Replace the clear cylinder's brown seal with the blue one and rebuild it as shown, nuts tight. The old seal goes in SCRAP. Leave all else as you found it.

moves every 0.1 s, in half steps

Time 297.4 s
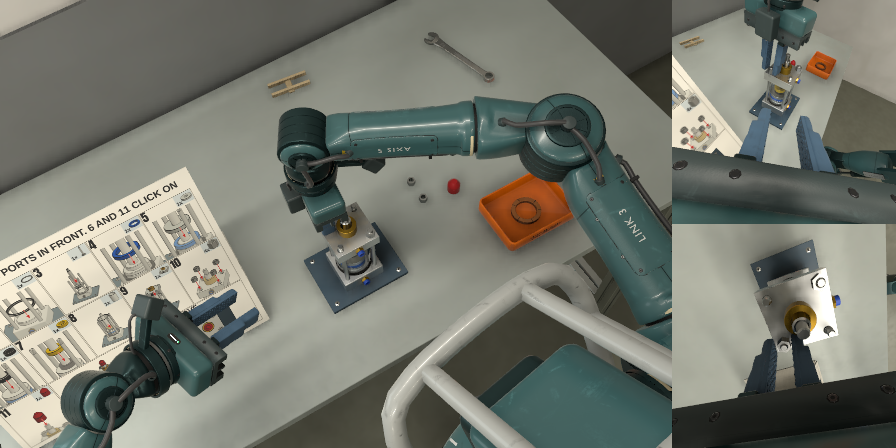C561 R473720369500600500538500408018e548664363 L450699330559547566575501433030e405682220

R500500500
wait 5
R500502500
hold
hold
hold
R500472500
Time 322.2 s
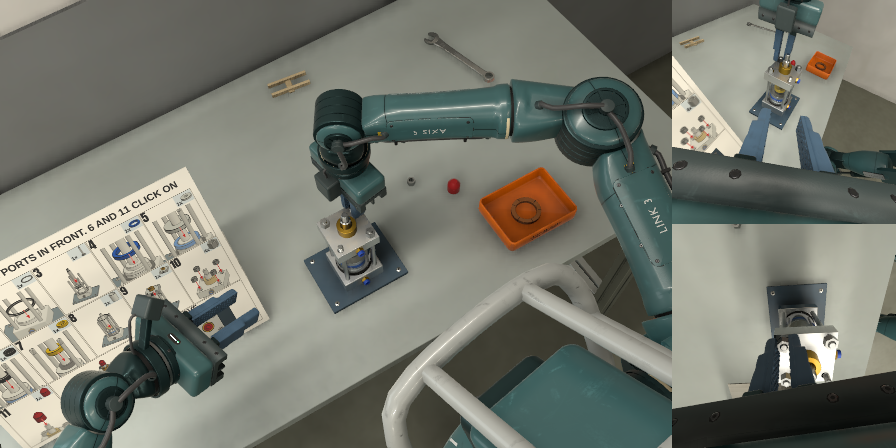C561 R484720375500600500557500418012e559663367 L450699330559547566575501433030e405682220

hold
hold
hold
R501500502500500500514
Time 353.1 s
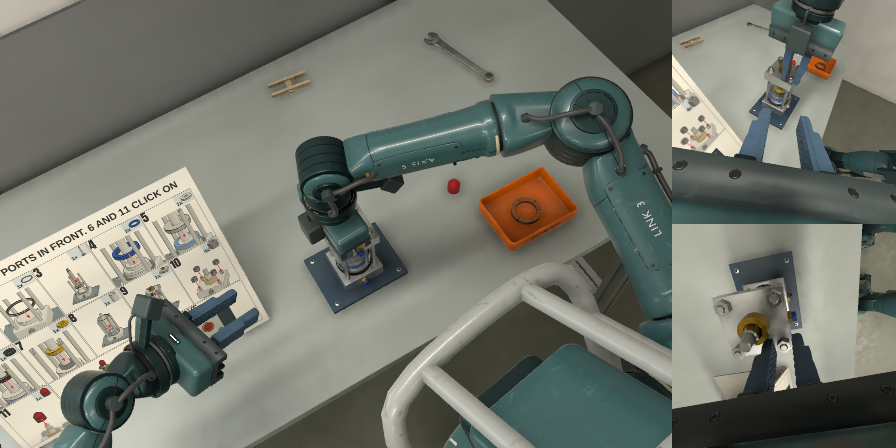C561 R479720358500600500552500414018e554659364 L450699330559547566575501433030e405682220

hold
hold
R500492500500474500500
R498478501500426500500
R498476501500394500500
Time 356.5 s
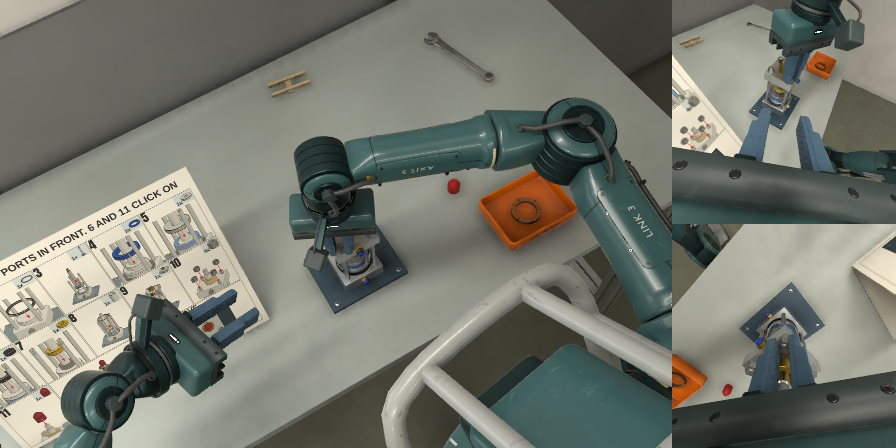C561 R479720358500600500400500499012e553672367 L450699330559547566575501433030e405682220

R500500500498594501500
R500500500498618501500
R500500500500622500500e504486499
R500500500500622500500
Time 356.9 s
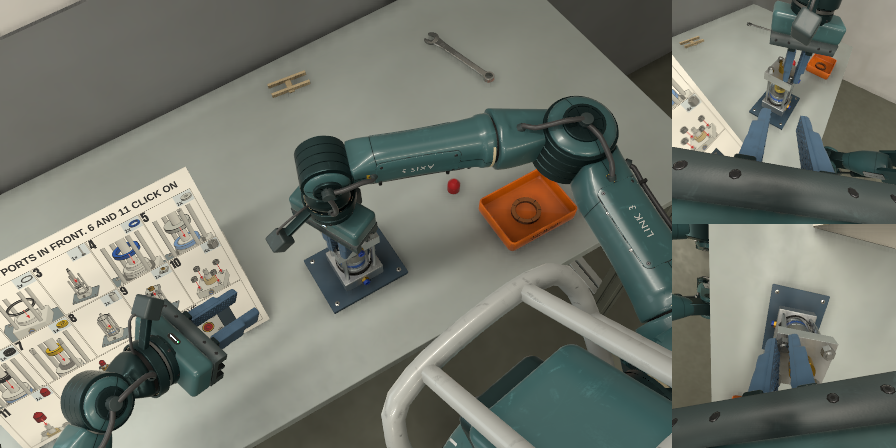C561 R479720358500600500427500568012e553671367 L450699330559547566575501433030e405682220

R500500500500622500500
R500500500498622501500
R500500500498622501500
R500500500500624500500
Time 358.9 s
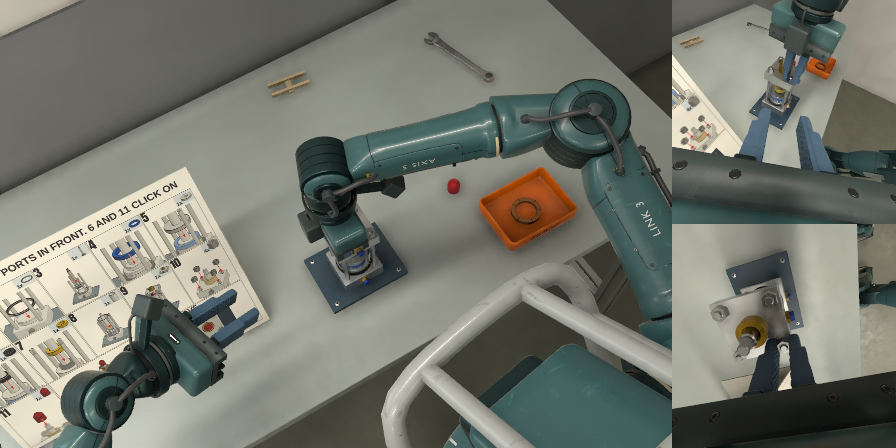C561 R479720358500600500543500410012e554660364 L450699330559547566575501433030e405682220

R500500500500510500500
R500500500500506500500
hold
hold
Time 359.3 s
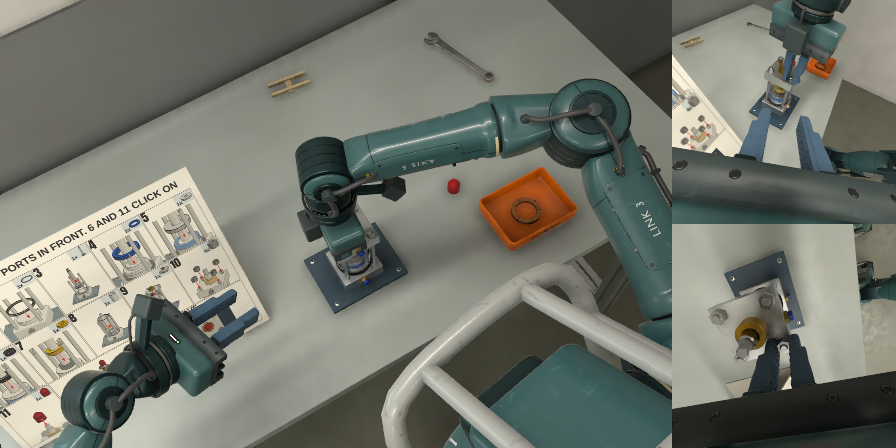C561 R479720358500600500539500408012e554660364 L450699330559547566575501433030e405682220

R500500500500502500515
R500500500500502500506
hold
hold
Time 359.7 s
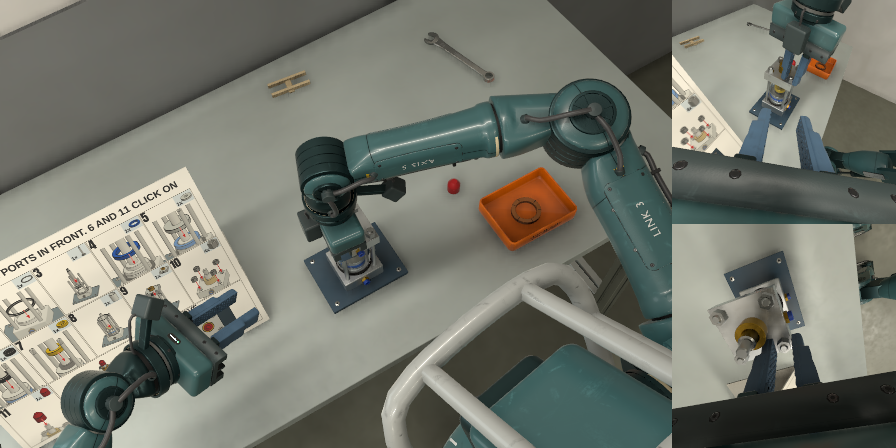C561 R479720358500600500538500408018e554660364 L450699330559547566575501433030e405682220

hold
hold
R500482500
R500466500500494500500
R503466503500462500500
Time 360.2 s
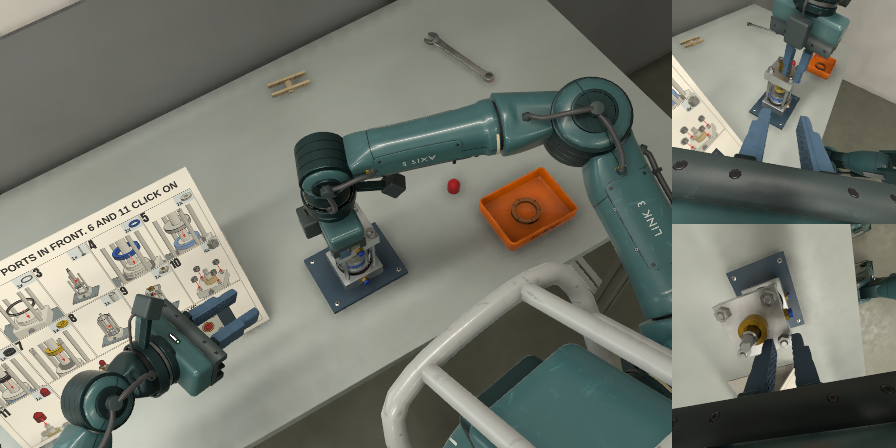C561 R479717358500600500540500408018e554659364 L450699330559547566575501433030e405682220

R510480505500426500500
R516490510500406500500
R520494510502398499500
R521496512502394499500
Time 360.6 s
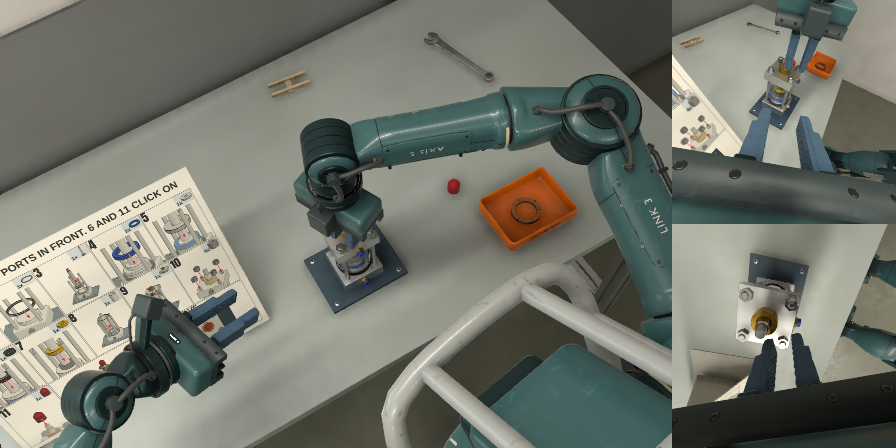C561 R482714360500600500580500439018e557660365 L450699330559547566575501433030e405682220

R523498512502394499500
R522500510500396500500
R522502510502396499500
R521504512502394499500
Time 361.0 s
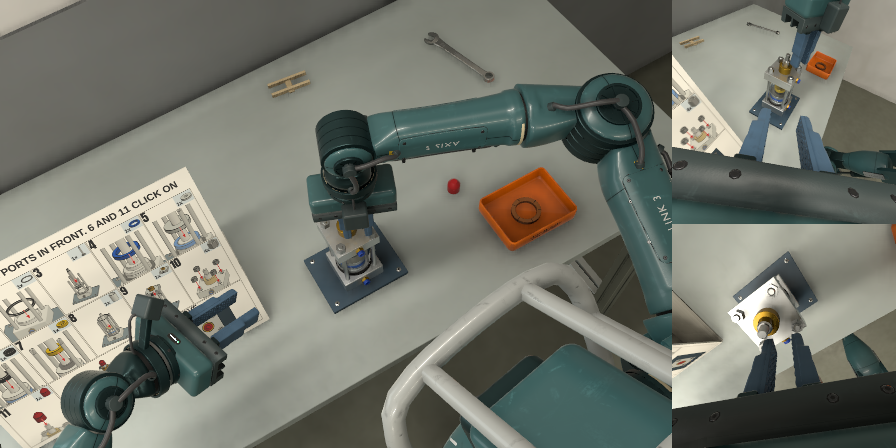C561 R486713362500600500599500511018e562663368 L450699330559547566575501433030e405682220

R519506513502398499500
R516510510500408500500
R512514505500424500500
R505526503500454500500e503510503
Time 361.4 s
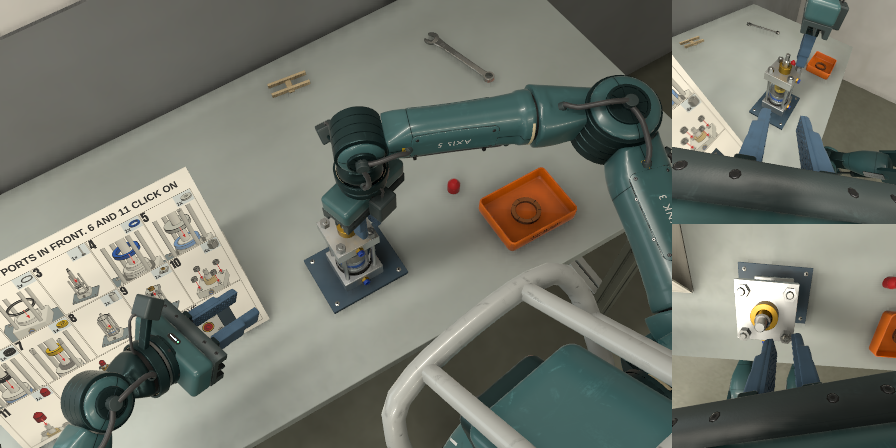C561 R490715364500600500565500576018e565666369 L450699330559547566575501433030e405682220

R503534501
R500524500
R500510500
hold
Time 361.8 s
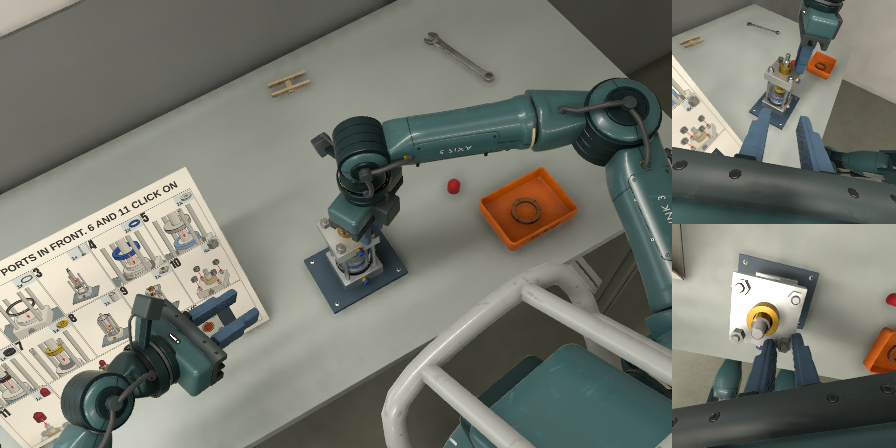C561 R490720364500600500559500581018e565668370 L450699330559547566575500433030e405682220

hold
R500500500500500500482
hold
hold
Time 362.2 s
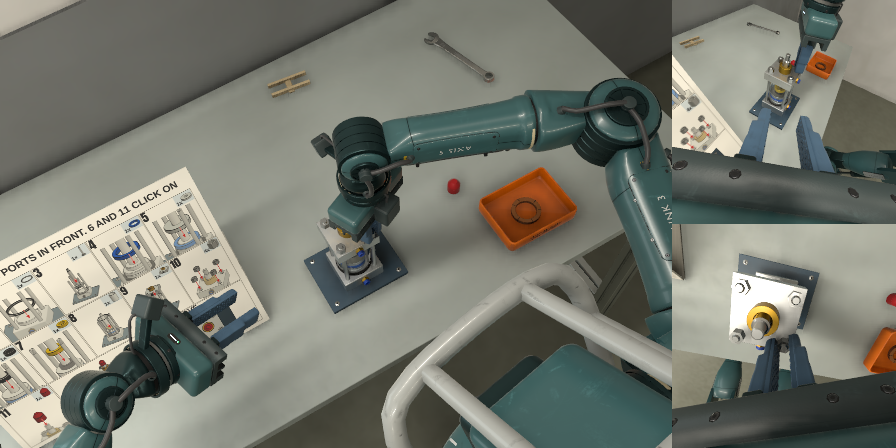C561 R490720364500600500559500581013e565668370 L450699330559547566575501433030e405682220

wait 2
R500500500500504500500
R499500498500508500500
R499500498500514500500
R499500498499518498500
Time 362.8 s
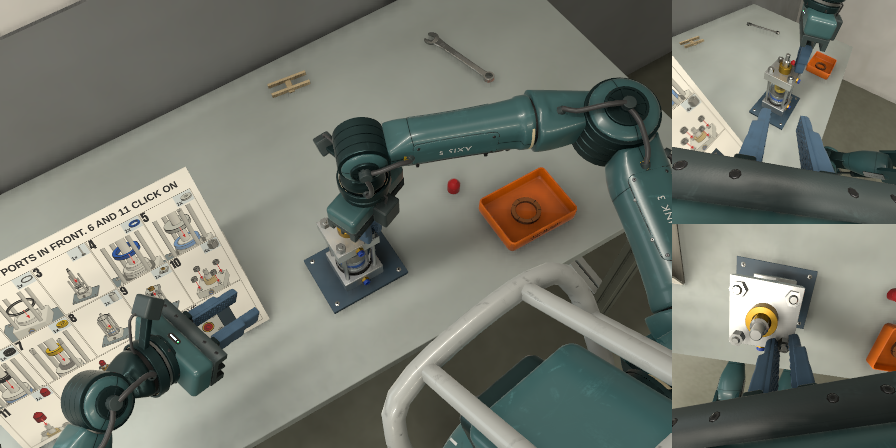C561 R490720364500600500564500577012e565668370 L450699330559547566575501433030e405682220

R500500500499520498500
R500500500500516500500
R500500500500512500500
R499500498500510500500
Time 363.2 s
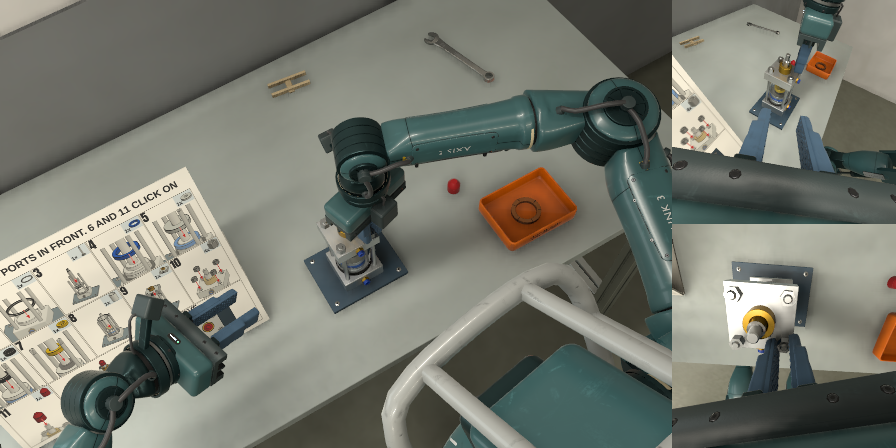C561 R490720364500600500571500571013e565668369 L450699330559547566575501433030e405682220

hold
hold
R499500498500502500515
R499500498498502501505
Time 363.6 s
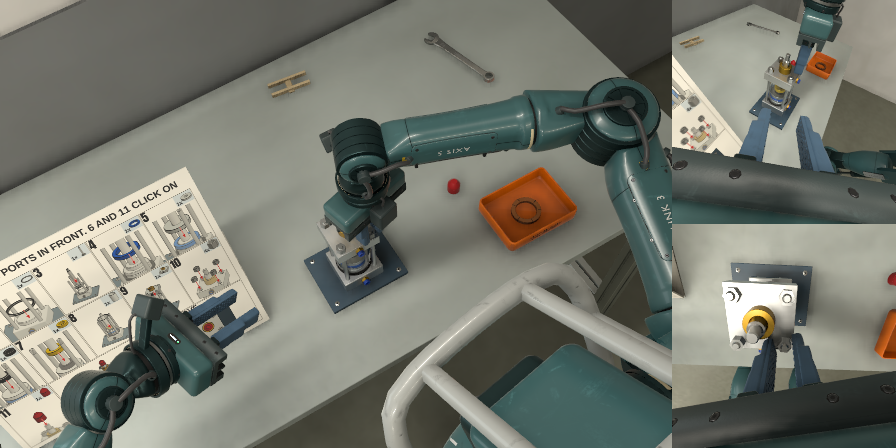C561 R490720364500600500572499569023e565667369 L450699330559547566575501433030e405682220

hold
R501500502
hold
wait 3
R500484500
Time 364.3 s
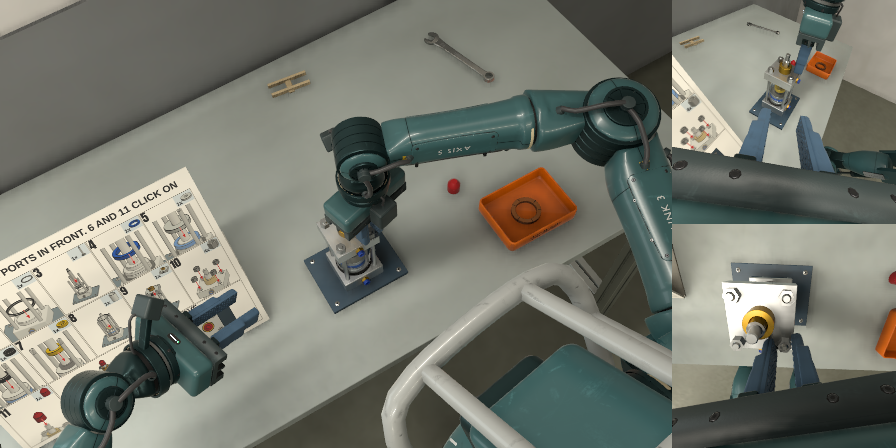C561 R490720364500600500572500569018e565668369 L450699330559547566575501433030e405682220

R504472505
R529480531
R555502560
R573534578
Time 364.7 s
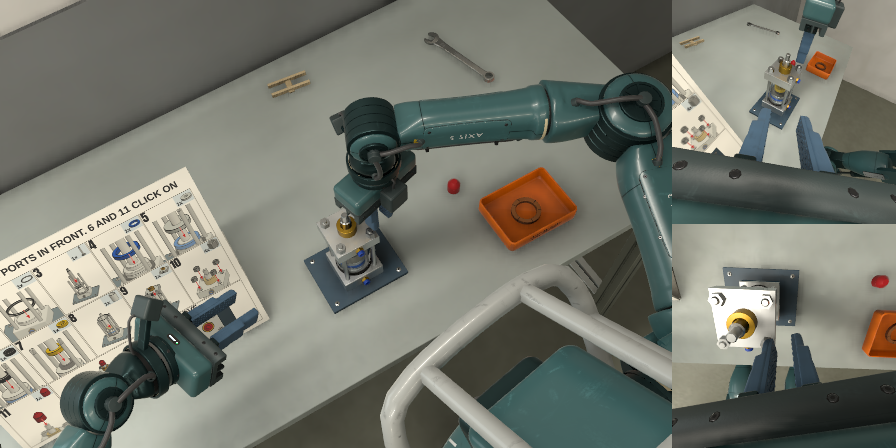C561 R496717370500600500573500569018e571667370 L450699330559547566575501433030e405682220

R577556583
R577570583502500499500
R576574581
R575576579
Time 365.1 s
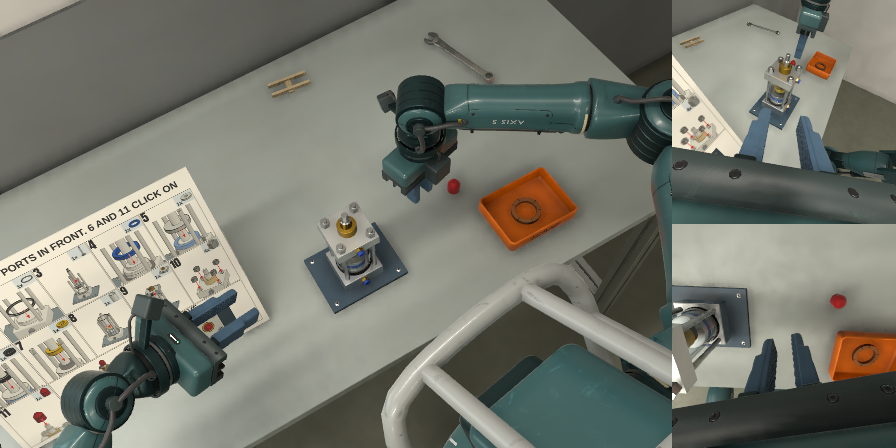C561 R512730387500600500572500569018e585674372 L450699330559547566575501433030e405682220

R573574578
R560564565
R545550549
R526528528
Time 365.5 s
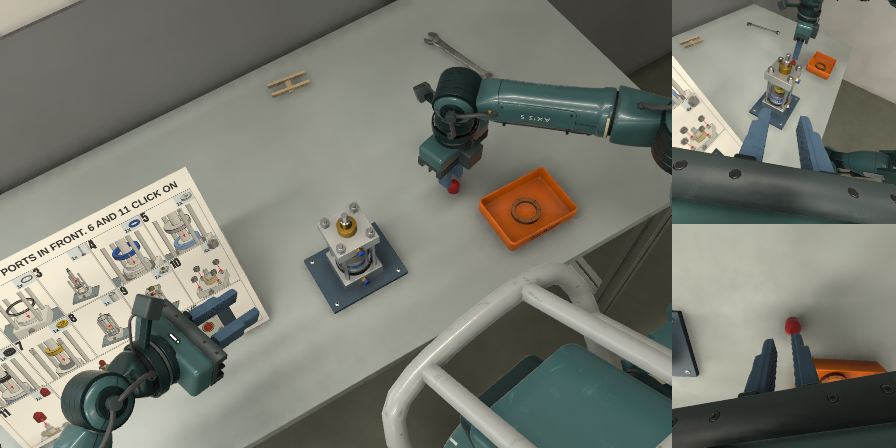C561 R524742399500600500572500569018e593681372 L450699330559547566575501433030e405682220

hold
hold
hold
hold
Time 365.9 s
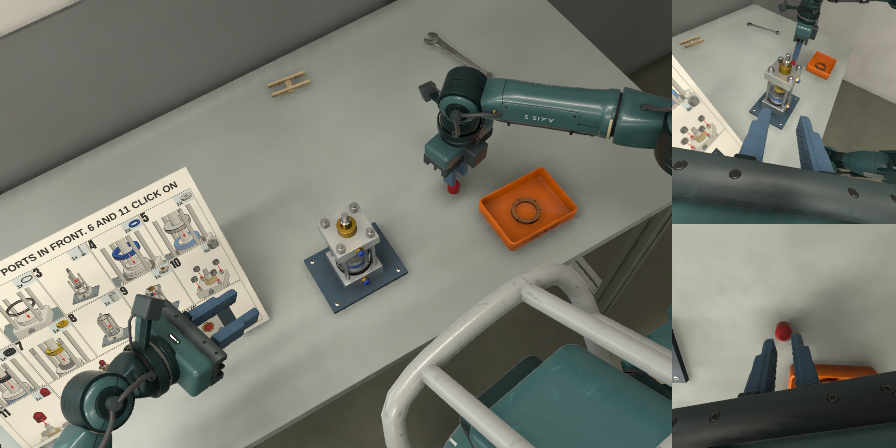C561 R526745402500600500572500569018e594682372 L450699330559547566575501433030e405682220

hold
R498514501500500500516
R498532501e496506501
R500548500
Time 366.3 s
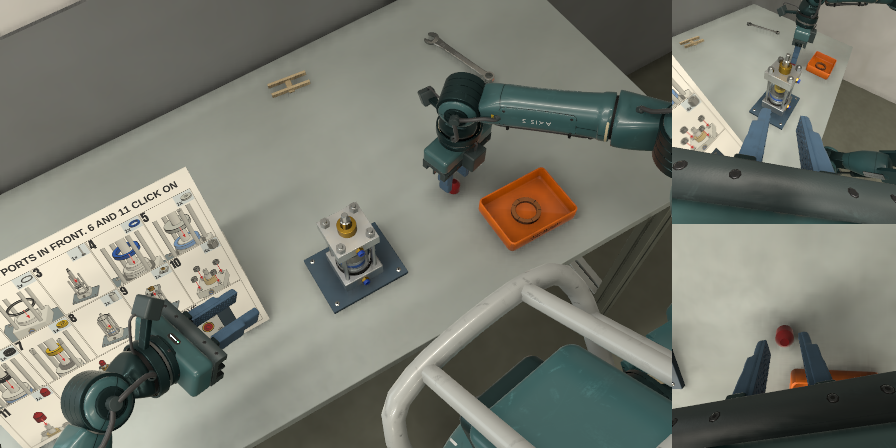C561 R525749402500600500572500569034e593682372 L450699330559547566575500433030e405682220

R500550500
R502534499
R500512500
hold
hold
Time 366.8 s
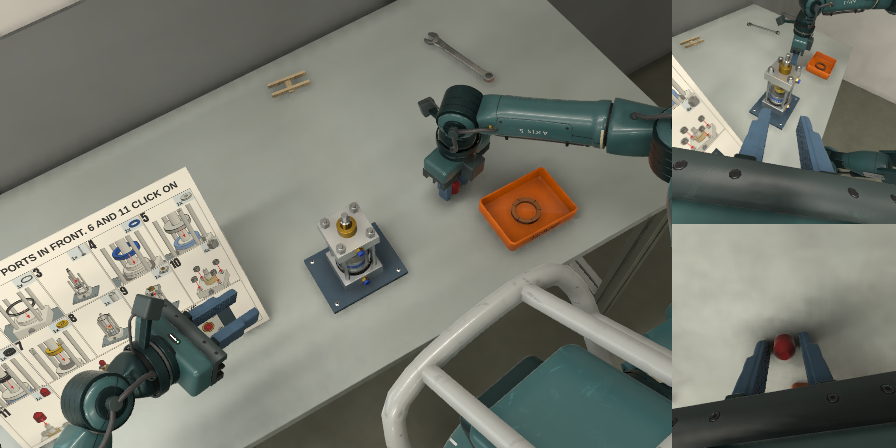C561 R526755402500600500572500569034e592685372 L450699330559547566575501433030e405682220

R500500500500500500466
hold
hold
hold
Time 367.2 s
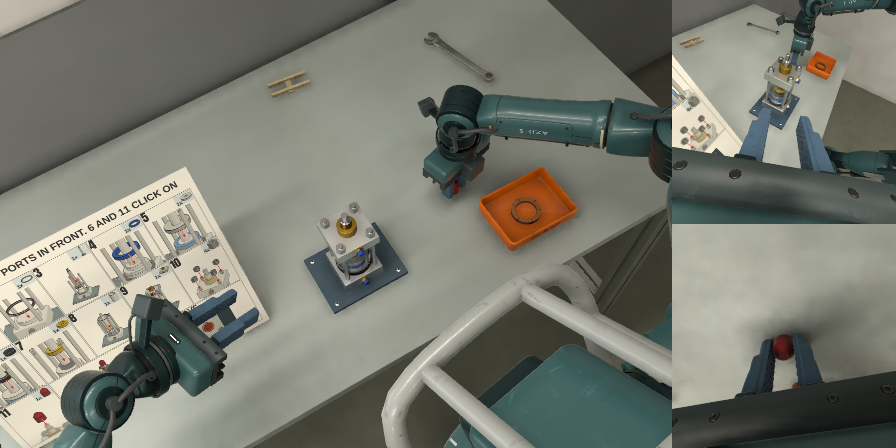C561 R525755402500600500572500569021e592685372 L450699330559547566575501433030e405682220

hold
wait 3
R500486500
R497468497
R481436485
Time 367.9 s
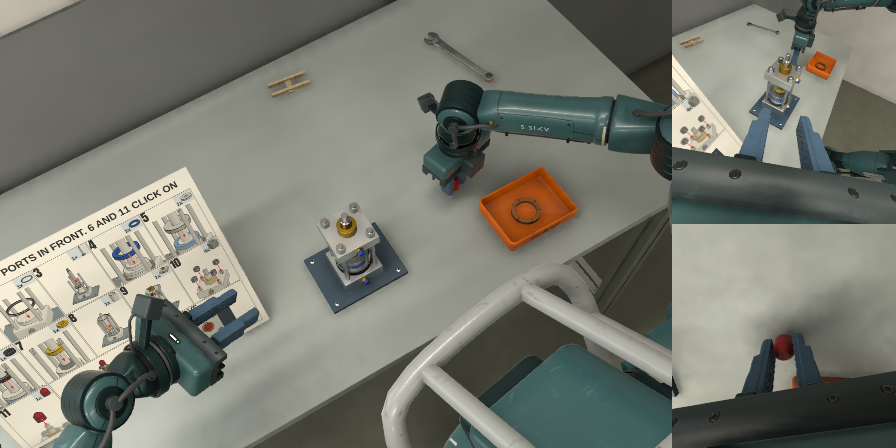C561 R525750401500600500573500569021e593684372 L450699330559547566575501433030e405682220

R461414470
R441402454
R432404444
R426410440
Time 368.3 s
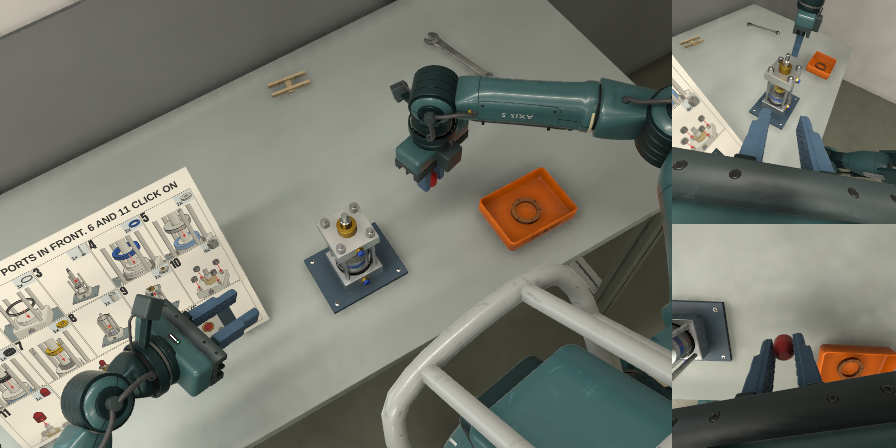C561 R513730391500600500572500569021e587676372 L450699330559547566575501433030e405682220

R421414437
R418418434
R417422432e424454486
R415428431e420454479
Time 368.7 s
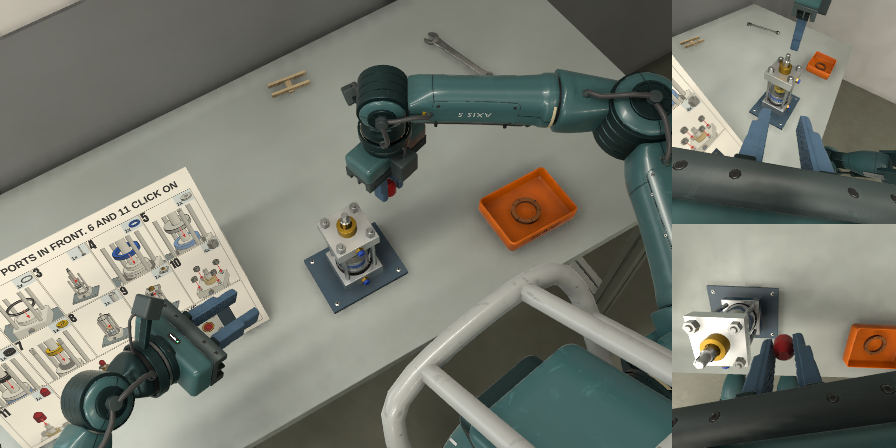C561 R498716380501600500572499569021e572667371 L450699330559547566575501433030e405682220

R416436432
R427464443
R446490456
R472504477
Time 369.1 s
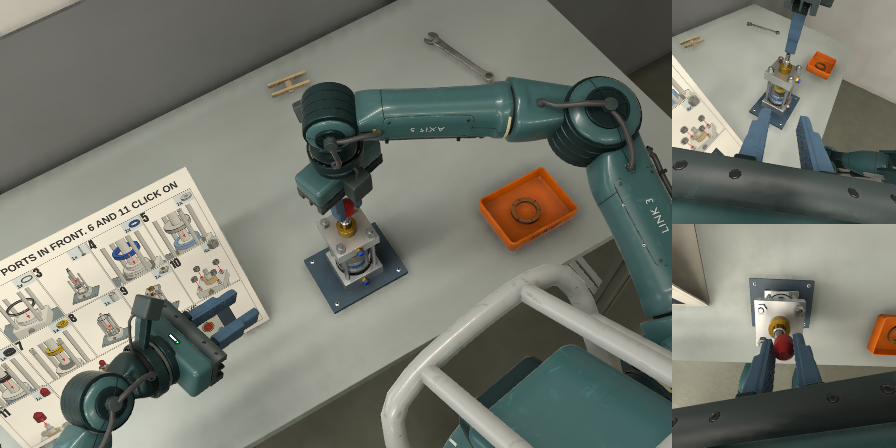C561 R483707368501600500572499569021e557662366 L450699330559547566575500433030e405682220

hold
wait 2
R500500500
hold
R498504501
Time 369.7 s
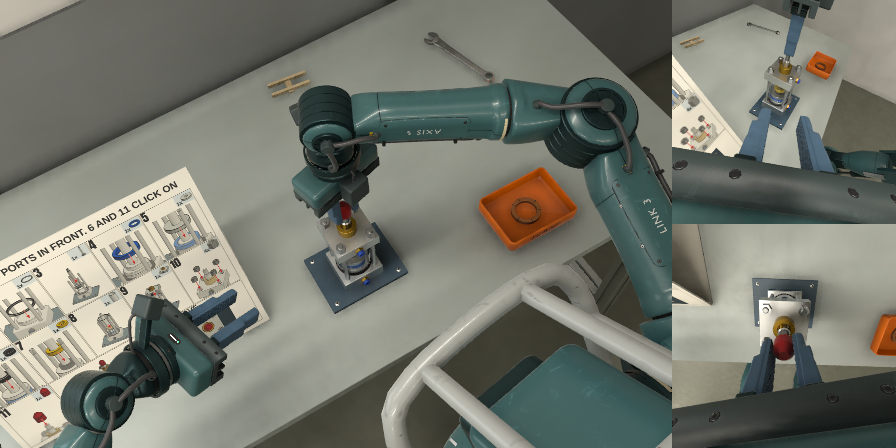C561 R482707367500600500572500569021e556662366 L450699330559547566575501433030e405682220

R497506503
R497510503
R498512501
R500512500
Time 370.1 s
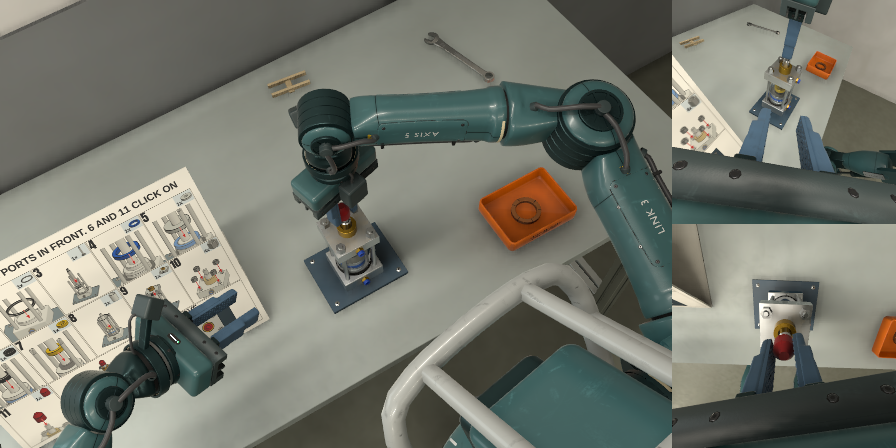C561 R481709367500600500572499569021e555663366 L450699330559547566575501433030e405682220

R502512499
R502516499
R500520500
R498522501
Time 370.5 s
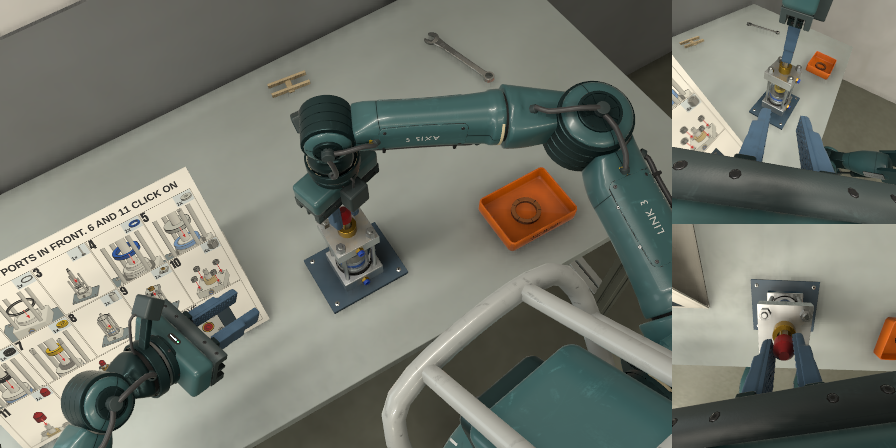C561 R482712367500600500572499569021e556664366 L450699330559547566575501433030e405682220

R500510500
R500506500
hold
hold
R500500500
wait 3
R498500501500500500515
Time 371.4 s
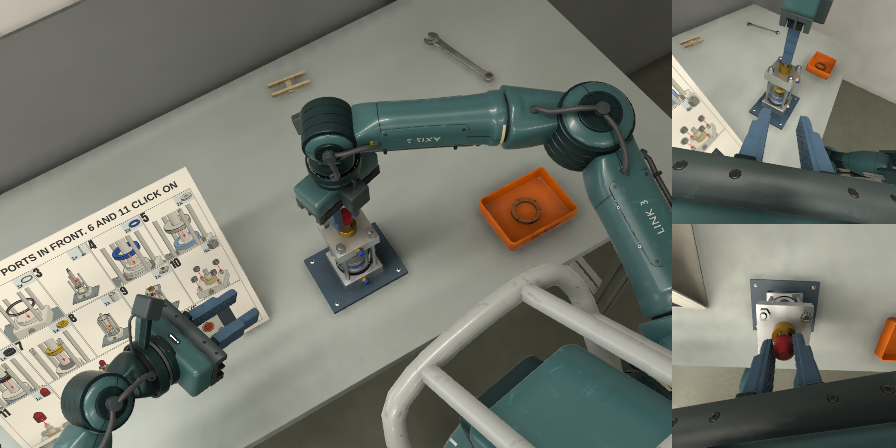C561 R482713367500600500572499569021e556664366 L450699330559547566575501433030e405682220

hold
hold
hold
hold
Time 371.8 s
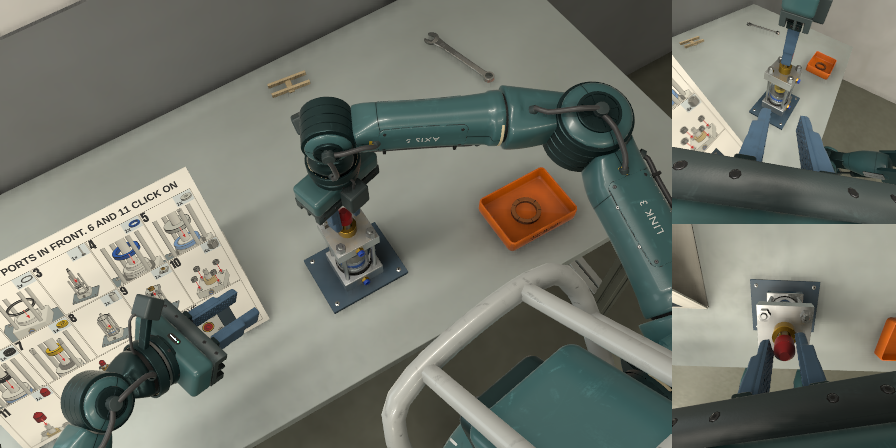C561 R481713367501600500572499569031e556664366 L450699330559547566575501433030e405682220

hold
hold
hold
R500476500
R506454498499500503500
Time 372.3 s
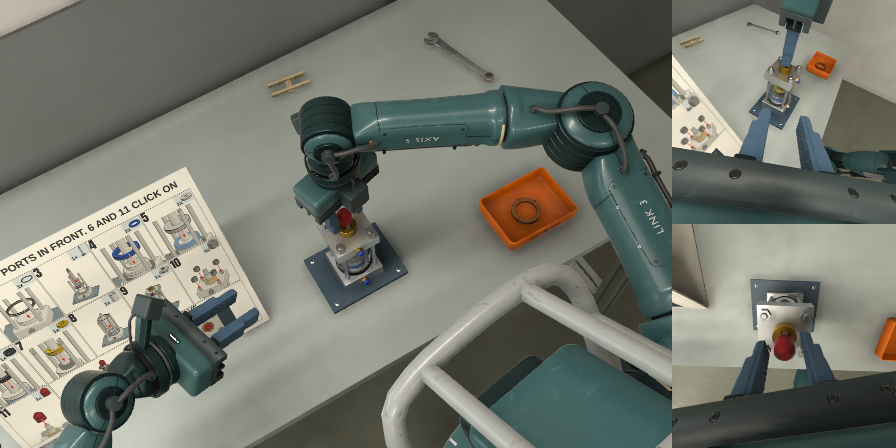C561 R481711367500600500572499569036e556664366 L450699330559547566575501433030e405682220

R533442492
R567448485
R593454481
R604462477
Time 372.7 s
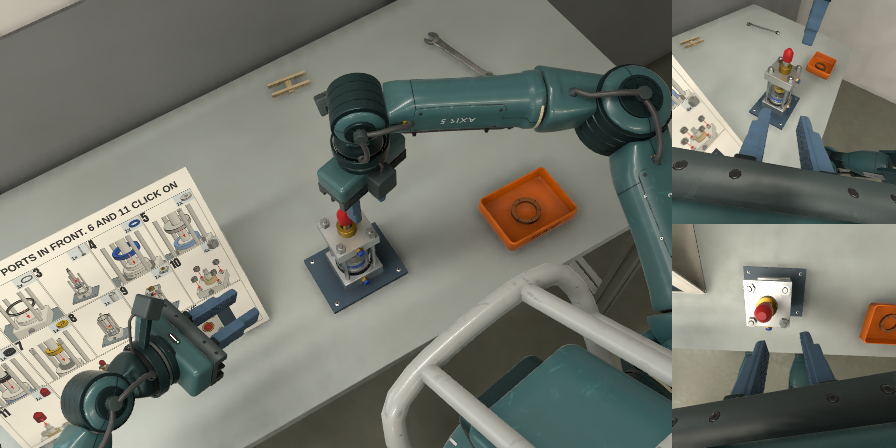C561 R493700364499600500572501569036e567659368 L450699330559547566575501433030e405682220

R610468476
R610472476
R609474474
R607476474
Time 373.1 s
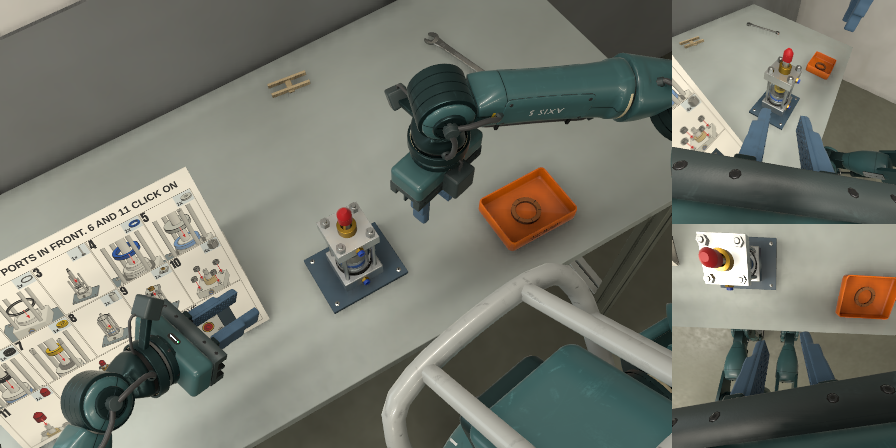C561 R515694359499600500572501569036e588658368 L450699330559547566575500433030e405682220

R592480479
R569486484
R537492490
R513498496
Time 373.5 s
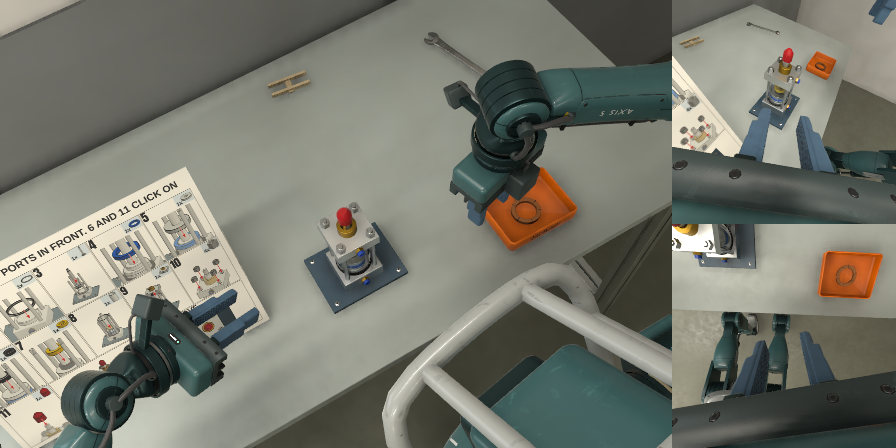C561 R530691356499600500573501569036e601658366 L450699330559547566575501433030e405682220

hold
hold
hold
hold
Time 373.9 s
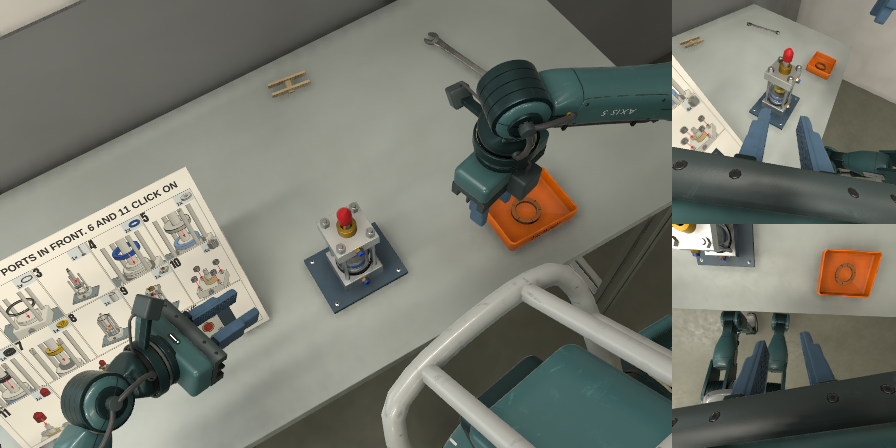C561 R530691356499600500572501569036e601658366 L450699330559547566575501433030e405682220

hold
hold
hold
hold
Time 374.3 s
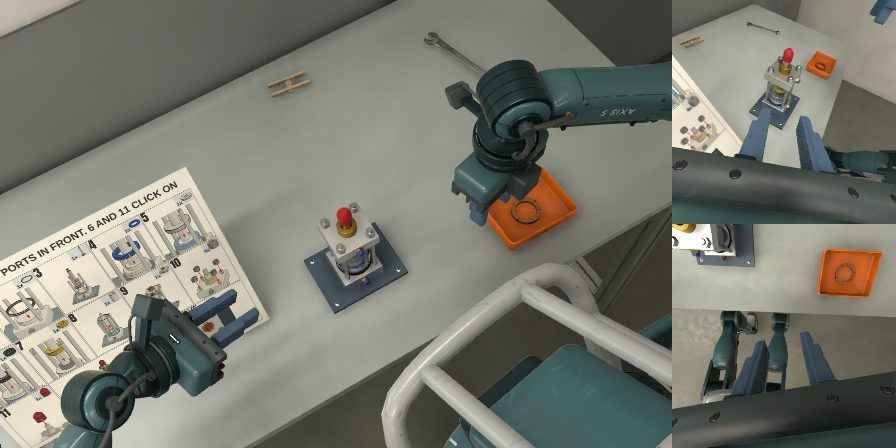C561 R530691356499600500572501569036e601658366 L450699330559547566575501433030e405682220

done
